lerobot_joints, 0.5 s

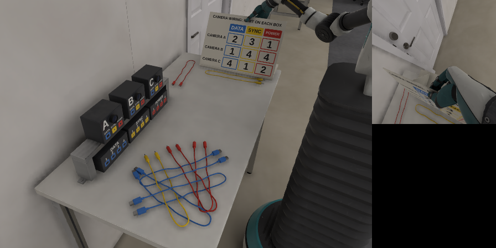R joints 40 38 71 39 -77 88, 633 -503 250, 58 58 -57, 25 -79 -56, 0, tips 16 37 123, 20 49 124, 5 49 123, -12 48 122, -27 48 109. Torso joints 452. Base. Camera 132 956 722, 41 -67 -62, -85 -52 1
{"j1.pos": 39.9, "j2.pos": 38.4, "j3.pos": 71.2, "j4.pos": 38.8, "j5.pos": -76.6, "j6.pos": 88.4, "grip.pos": 0, "thumb_x.pos": 16.1, "thumb_y.pos": 37.1, "thumb_z.pos": 123.2, "index_x.pos": 20.4, "index_y.pos": 49.1, "index_z.pos": 124.2, "middle_x.pos": 5.3, "middle_y.pos": 49.3, "middle_z.pos": 123.3, "ring_x.pos": -11.9, "ring_y.pos": 48.2, "ring_z.pos": 121.9, "little_x.pos": -26.9, "little_y.pos": 47.9, "little_z.pos": 108.6, "t1.pos": 451.9, "forward.pos": 0.0, "left.pos": 0.0, "turn_left.pos": 0.0}

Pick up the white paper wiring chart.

{"j1.pos": 39.7, "j2.pos": 38.4, "j3.pos": 70.6, "j4.pos": 39.0, "j5.pos": -76.0, "j6.pos": 88.1, "grip.pos": 0, "thumb_x.pos": 19.5, "thumb_y.pos": 72.1, "thumb_z.pos": 104.2, "index_x.pos": 18.6, "index_y.pos": 28.8, "index_z.pos": 113.0, "middle_x.pos": 4.3, "middle_y.pos": 42.5, "middle_z.pos": 120.1, "ring_x.pos": -11.0, "ring_y.pos": 43.1, "ring_z.pos": 119.6, "little_x.pos": -26.8, "little_y.pos": 47.8, "little_z.pos": 108.5, "t1.pos": 452.0, "forward.pos": 0.2, "left.pos": -0.1, "turn_left.pos": 0.0}
